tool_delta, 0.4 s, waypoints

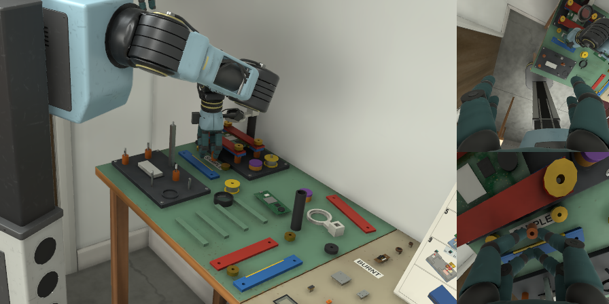R 2 725 1433, 0 100 0, 22 0 -98, 11, tips 18 -14 130, 19 13 130, -19 6 131, -19 -4 131. L -231 321 1450, 0 100 0, 86 0 -50, 112, tips 19 66 131, 19 -66 131, -19 -66 131, -19 66 131. Base. Camera 759, 4 45 89, 100 -8 0

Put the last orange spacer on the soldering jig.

R425609425500500499489t500517492i500472485m500474483r500527482 L500501500 B500500500
